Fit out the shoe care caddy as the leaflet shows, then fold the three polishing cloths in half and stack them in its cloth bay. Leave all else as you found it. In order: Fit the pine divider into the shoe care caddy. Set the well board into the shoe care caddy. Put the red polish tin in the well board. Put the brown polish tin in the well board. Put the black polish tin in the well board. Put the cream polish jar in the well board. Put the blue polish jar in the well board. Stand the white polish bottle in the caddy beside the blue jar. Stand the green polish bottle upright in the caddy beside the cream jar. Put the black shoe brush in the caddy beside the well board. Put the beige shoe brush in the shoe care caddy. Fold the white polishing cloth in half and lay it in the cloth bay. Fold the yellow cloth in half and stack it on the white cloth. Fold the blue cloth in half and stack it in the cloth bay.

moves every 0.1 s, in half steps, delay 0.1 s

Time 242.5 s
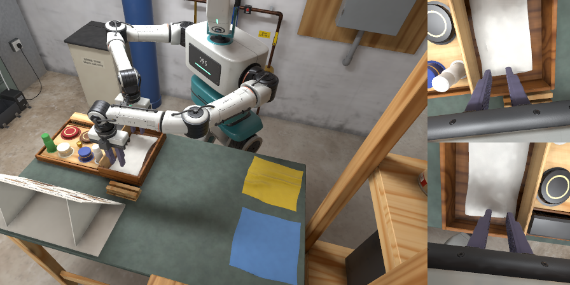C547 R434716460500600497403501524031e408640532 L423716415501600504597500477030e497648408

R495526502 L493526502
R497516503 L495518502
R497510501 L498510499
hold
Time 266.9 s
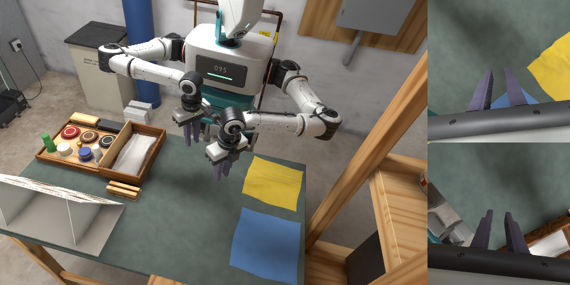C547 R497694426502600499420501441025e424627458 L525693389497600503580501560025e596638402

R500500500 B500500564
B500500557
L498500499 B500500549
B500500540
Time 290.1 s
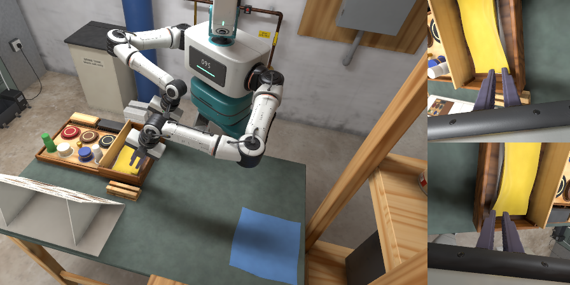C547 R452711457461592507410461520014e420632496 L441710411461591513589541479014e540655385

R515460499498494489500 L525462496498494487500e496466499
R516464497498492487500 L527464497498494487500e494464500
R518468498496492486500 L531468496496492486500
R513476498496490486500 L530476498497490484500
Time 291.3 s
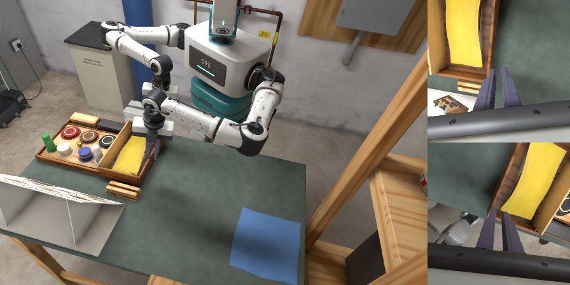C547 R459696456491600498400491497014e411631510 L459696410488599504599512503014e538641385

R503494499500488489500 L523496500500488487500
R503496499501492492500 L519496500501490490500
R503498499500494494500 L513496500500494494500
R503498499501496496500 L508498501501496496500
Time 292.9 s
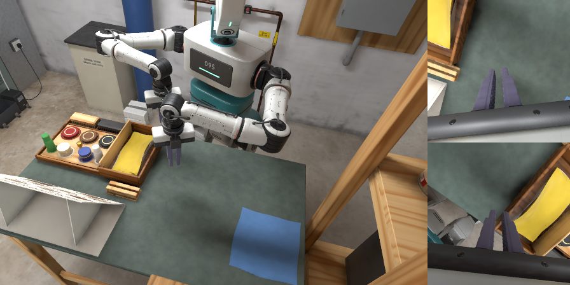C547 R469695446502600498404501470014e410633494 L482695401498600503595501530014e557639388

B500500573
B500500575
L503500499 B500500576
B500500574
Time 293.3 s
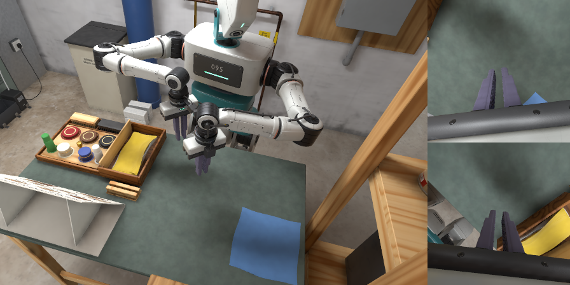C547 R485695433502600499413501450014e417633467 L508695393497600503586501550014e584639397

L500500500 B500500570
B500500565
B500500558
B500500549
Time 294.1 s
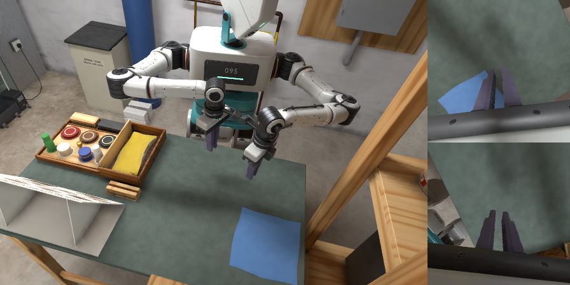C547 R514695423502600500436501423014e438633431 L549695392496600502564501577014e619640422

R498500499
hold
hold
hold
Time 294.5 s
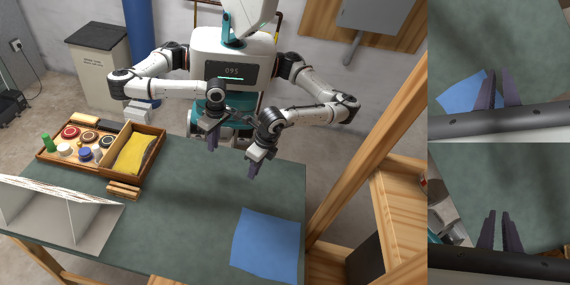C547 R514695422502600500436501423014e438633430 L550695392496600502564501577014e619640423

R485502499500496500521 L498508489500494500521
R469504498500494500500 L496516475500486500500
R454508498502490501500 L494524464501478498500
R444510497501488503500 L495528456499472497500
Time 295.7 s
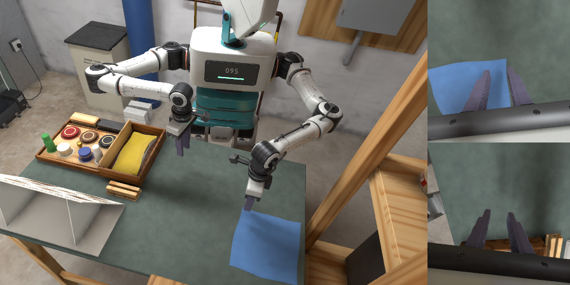C547 R485700421500600501456501410035e414639446 L546711371499600501526500597035e606647418

R465506498500492500500 L498536493e496512501
R477504500499494502500 L498526495e499504502
R487502500 L499512497
L500504500
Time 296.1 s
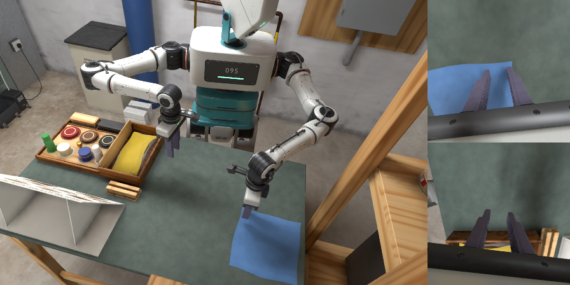C547 R477701421500600502461501408035e409640452 L546720369499600500525500597035e604650418

R500500500
hold
L500500500
L500508500
L500518500
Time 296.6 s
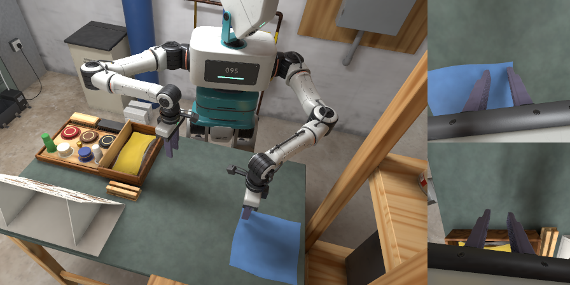C547 R476701421499600502462501408035e409640452 L546720369499600500525501597035e604650418

L499522502501502498500
L497522501
L498518499
L501512498
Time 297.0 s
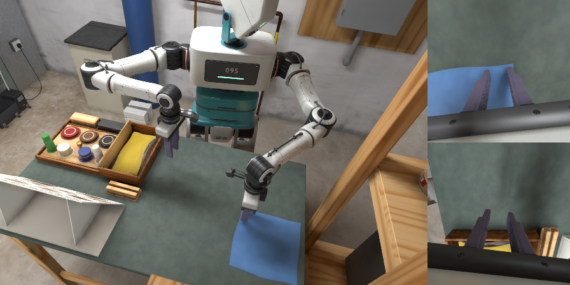C547 R476701421499600502462501408035e409640452 L546725370499600500526500597035e603652418

L500506500
L500504500
L500504500501500498500
hold
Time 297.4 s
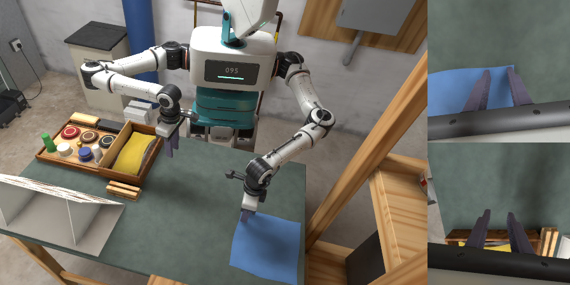C547 R476701421499600502462501408035e409640452 L546726369499600500526500597035e603653418

hold
L495504507
L491504514
L485504524
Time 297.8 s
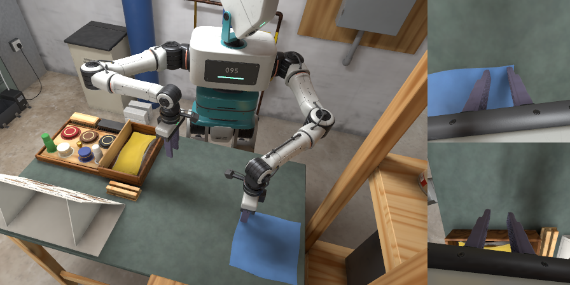C547 R476701421499600502462501408035e409640452 L545726370500600500526500597035e602653418

L480504531
L480504533
L480504531
L480504531
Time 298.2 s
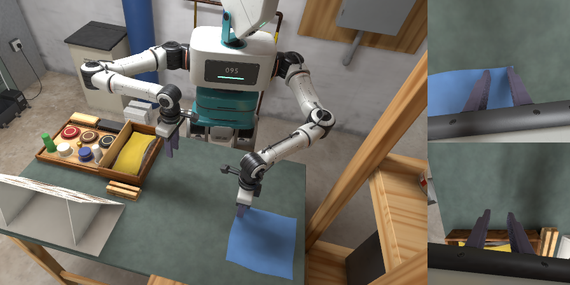C547 R476701421499600502462501408035e409640452 L542726375500600500526500597035e603653418

L478504532
L478504532
L480504533
L479504535
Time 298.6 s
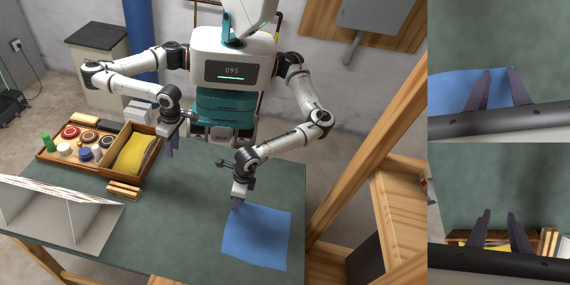C547 R476701421499600502462501408035e409640452 L538726381500600499526500597035e603654418

L479504535e496498499
L480504533
L478504532
L478504532
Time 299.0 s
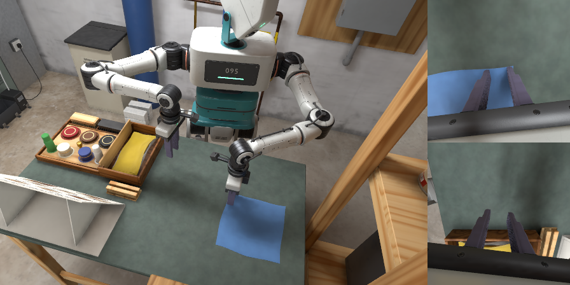C547 R476701421499600502462501408035e409641452 L534726387500600499526500597035e602653418

L480502533
L479502535
L478502532
L480502531
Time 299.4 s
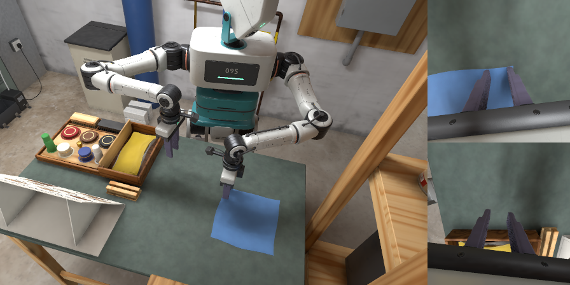C547 R476701421499600502462501408035e409641452 L529726394500600500526500597035e600654418

L480502531
L482502527
L485502524
L489502519
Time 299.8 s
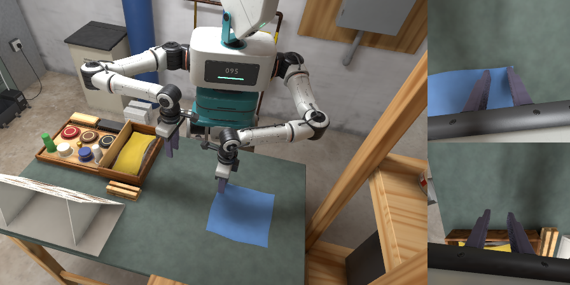C547 R476701421499600502462501408035e409641452 L525726400500600500526500597035e598655418

L491502514
hold
hold
hold
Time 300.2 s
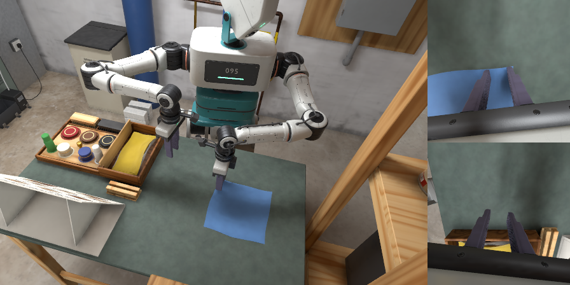C547 R476701421499600502462501408035e409641452 L524726402500600500526500597035e597655418

L499486504
L499470502
L509456493
R503500499 L522452485e517470500
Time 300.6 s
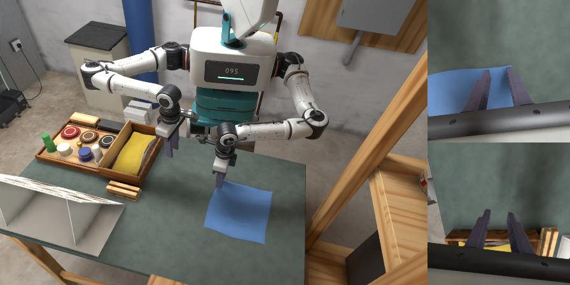C547 R476701421499600502462501408035e409641452 L524722403500600500526500597035e597653418

R515504486500498500500 L535464472499500502500e531476502
R530510475 L545484463e538490505
R544516460501496498500 L551494459501500503500e542494507
R554516449499494497500 L551494457e538498507
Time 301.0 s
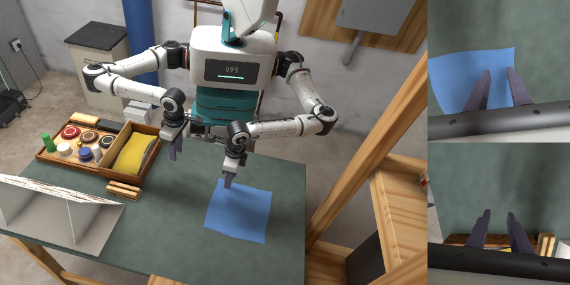C547 R481702417499600502463502407035e412640448 L532715396499600500526500597035e603649418

R559516447499494497500 L551494459499498502500e539500510
R561518447499494497500 L553494459499498502500e533494508
R561520447499494497500e557502459 L552494461
R561518447499494497500 L550494460501500503500
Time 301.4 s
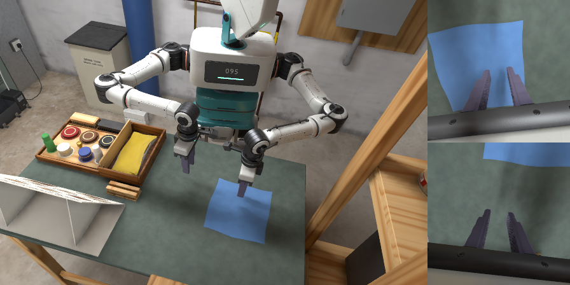C547 R494707405501600502467503405035e424643438 L544714387497600500525500597035e612648420

R562514446496492499500 L551492459
R559520447498492499500 L550496460
R559520447499494497500 L550496460
R558522451497494497500 L550502460499500502500
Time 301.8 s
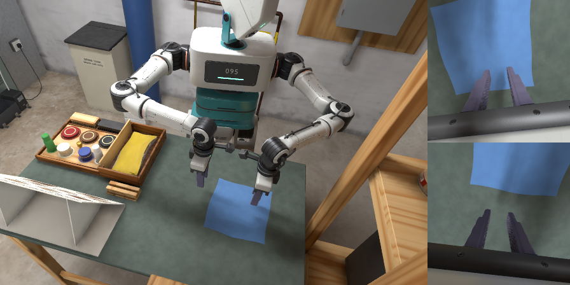C547 R507710393502600502473503404035e439643429 L555712378496600501525500597035e617647422

R551528459 L541514468
R541532468 L532526475
R530528477 L522526485
R520522486 L514520490
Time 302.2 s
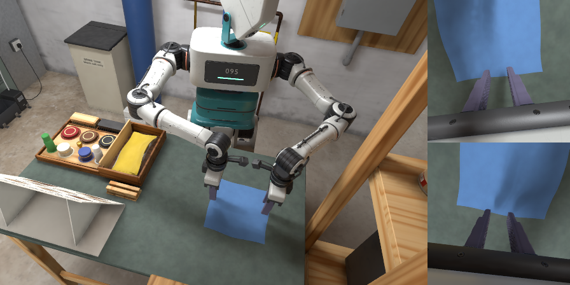C547 R518717385503600502475502403035e452647425 L563716371495600501525500597035e620649423

R511512493 L506510494
hold
hold
hold
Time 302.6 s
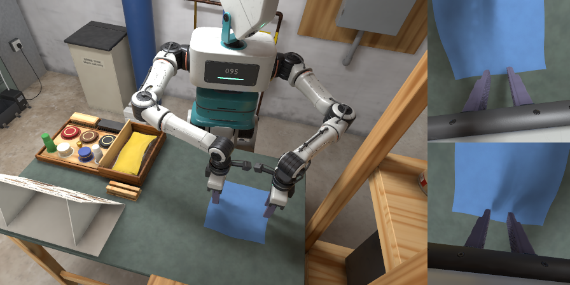C547 R520719383503600501475502403035e456648424 L565718370495600501525500597035e621650423

hold
R498504499 L500504500
R497510501 L500510500
R497514501500502500500 L497516501
R496516501498502499500 L497520501501502498500
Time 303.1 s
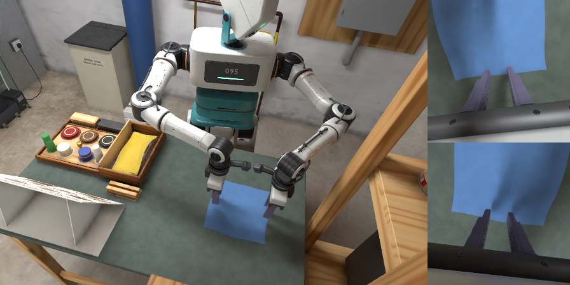C547 R520720383503600501475502403035e455649424 L565719370495600501525501597035e621651423

R496520501498502499500 L498520499
R497520501 L496520499
R500518500 L496518499500502500500
R498514499498502499500 L498516499
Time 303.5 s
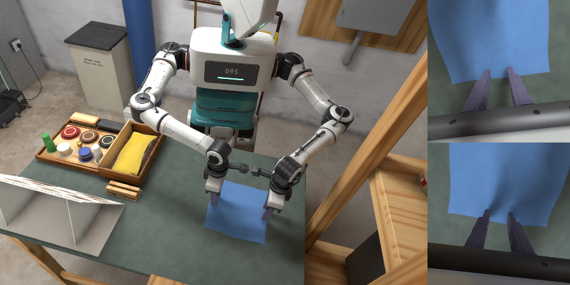C547 R519724383503600500473501404035e454651425 L564723370496600501526500597035e619653423

R498510499 L498512499
R498506499 L500508500
R500504500 L500504500
hold
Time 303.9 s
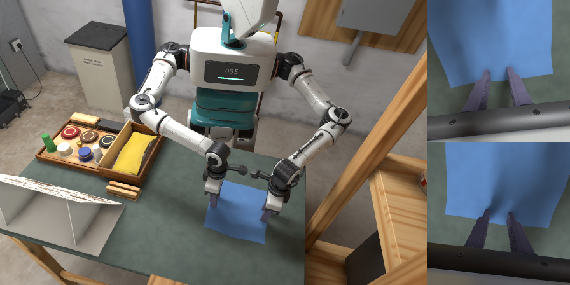C547 R519726383504600499472500404035e453652425 L564726370496600501527500596035e619654423

hold
R500504500500500500497 L500504500500500500497
R500504500500500500508 L500504500500500500496
L500504500500500500508
hold
R500504500500500500497
L500504500500500500497
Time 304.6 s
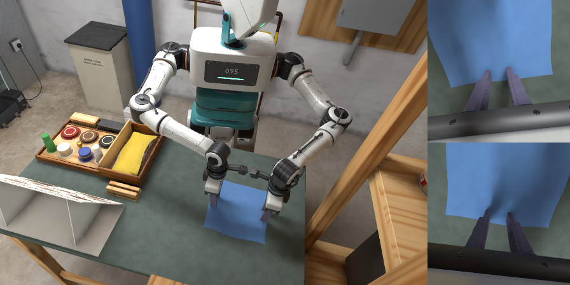C547 R519726383503600499472500404033e453652425 L564726370496600501527500596032e619654423

hold
R498504499502500501497
hold
R500504500500500500497 L500504500500500500497
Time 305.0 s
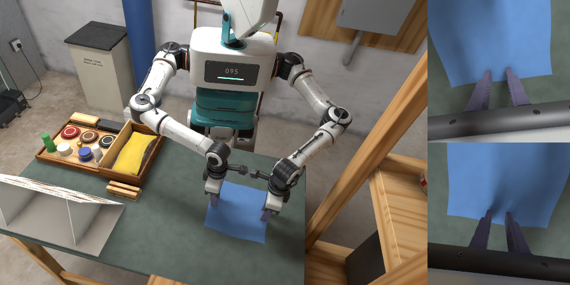C547 R519726383503600499472500404027e454652425 L564726370497600501527500596030e619654423

hold
R500504500500500500497 L500504500500500500497
hold
R500504500500500500497 L500504500500500500497
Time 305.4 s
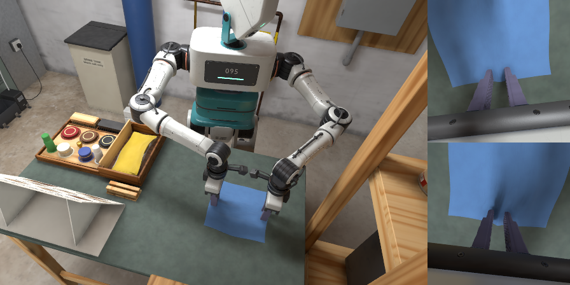C547 R519726383503600499472500404021e454652425 L564726370497600501527500596025e619654423

hold
R500504500500500500497 L501504498500500500497
hold
R500504500501500498497 L500504500500500500497
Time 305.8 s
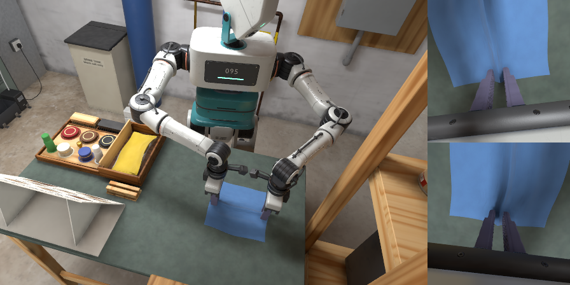C547 R519726383503600499473500404016e454652425 L564726370497600501527500596019e619654423

hold
R500504500502500501497 L500504500502500501497
hold
R499504502500500500497 L500504500500502500497
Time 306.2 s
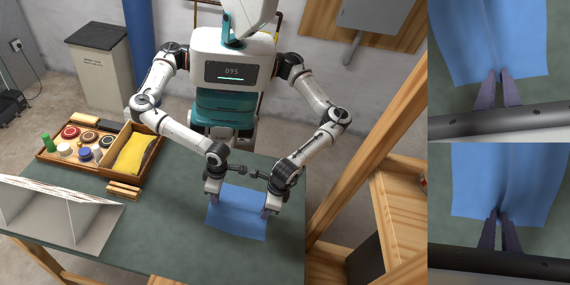C547 R519726383504600499472500404011e453652425 L564726370497600501527500596014e619654423

R499504502500500500500
R499504502502500501497 L502504501500500500497
hold
L502504501500500500497
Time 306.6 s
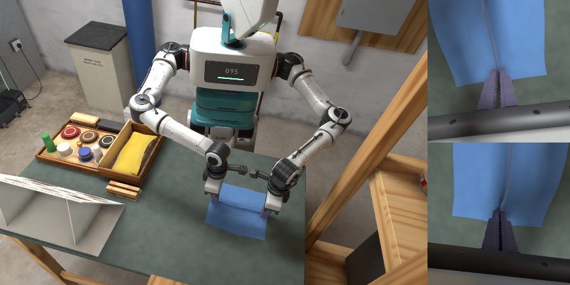C547 R519726383504600499472500404003e453652425 L563726370497600501527500596007e619654423

hold
hold
R499504502500500500508
hold
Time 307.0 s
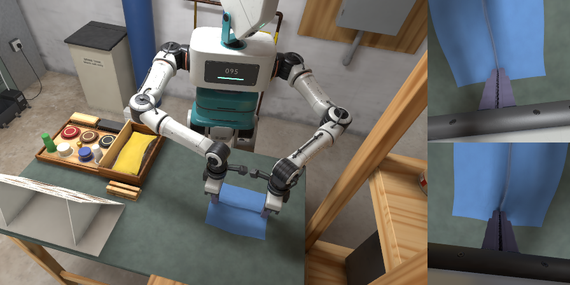C547 R519726383504600499472500404003e453652425 L563726370496600500527501596003e619654423

hold
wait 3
R500492500504498501505 L500490500500498500500
R502480501506496502500 L500474500499496502500
R503462499502496501500 L500458500499496502500
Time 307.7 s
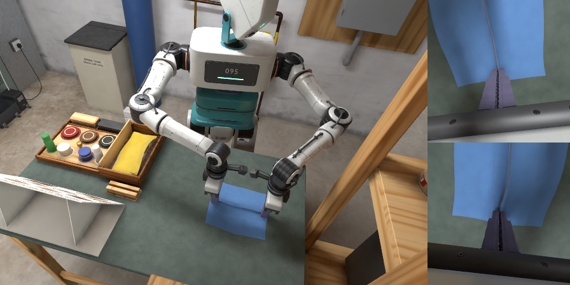C547 R519725383503600500473501404003e454652425 L563725370496600501527500596003e619654423

R502450501 L499450502e503472499
R500446500 L499446502e501468498
R499446502502500501500 L501446503
R502448507502502501500 L501448504502502501500
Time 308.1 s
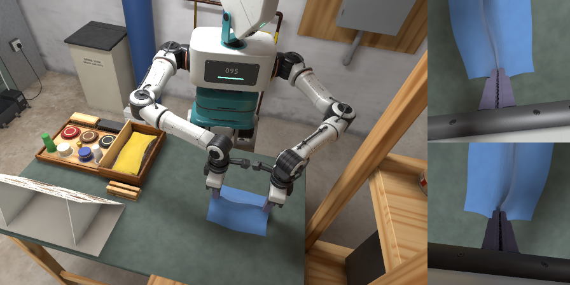C547 R519715383503600500475501403003e454646424 L563715371496600500525501597003e620648423

R501448509500504500500 L498448506502504501500
R500448513500504500500 L498446506500506500500
R499448515500504500500 L497448508500506500500
R500448519502506501500 L499450510500504500500
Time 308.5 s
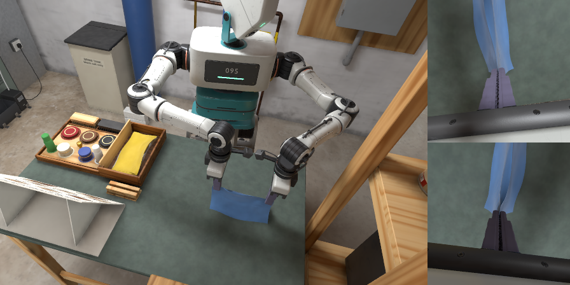C547 R519704385503600501472502404003e453641425 L563703372495600501528501596003e620643423

R498450523502506501500 L497452516500504500500
R498458531499508502500 L493458521500508500500
R496464541500512500500 L488464523500514500500
R492470552500518500500 L484472526500518500500e501480503
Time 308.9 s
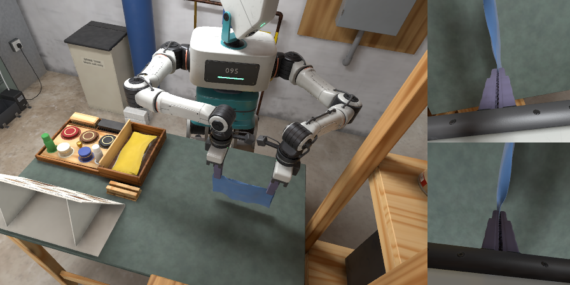C547 R519693390503600500468501405003e451635426 L562692375495600501532501595003e621639423

R491478561502520501500 L480478531500520500500
R493482561502520501500 L480482533501518498500
R493484561502518501500 L477486534502518501500
R491486562502518501500 L477486536502520501500
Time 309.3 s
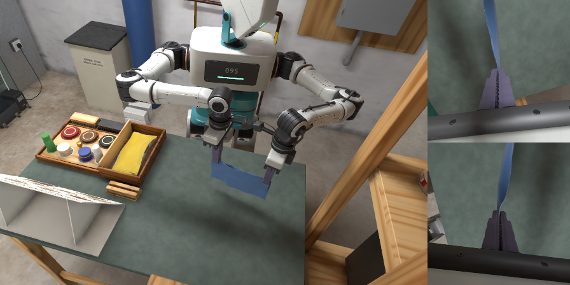C547 R517687403503600500454501411003e445632428 L558687382496600501545501589003e621636424

R493486561502518501500 L477486536500520500500
R493486555502518501500 L478486532500516500500
R494488547502516501500 L482490527500514500500
R496492535500510500500 L486492521500512500500
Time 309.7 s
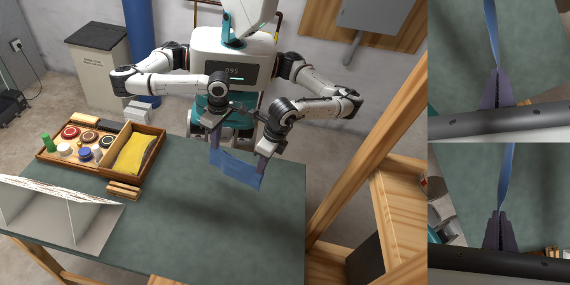C547 R515684416502600500443501418003e441629430 L553684389496600502557501582003e620635423

R498494525500506500500 L490494516502508501500
R500496513502504501500
hold
L500502500500500500500
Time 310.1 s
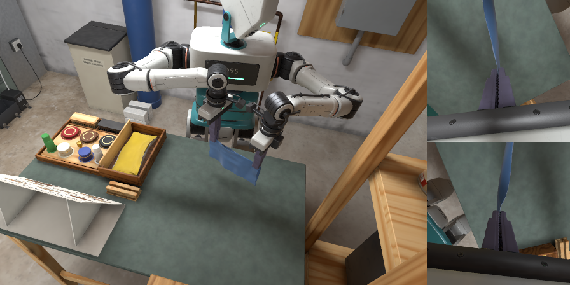C547 R515682422502600500438501422003e440628431 L551682393496600502562501578003e619634423

hold
hold
hold
hold
